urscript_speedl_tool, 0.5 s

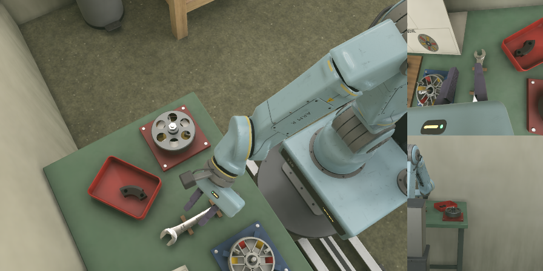R -22 745 156, -57 60 -56, -70 0 71, 32. Camera 1692, 0 92 39, 100 -1 0

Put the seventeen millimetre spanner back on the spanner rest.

halt
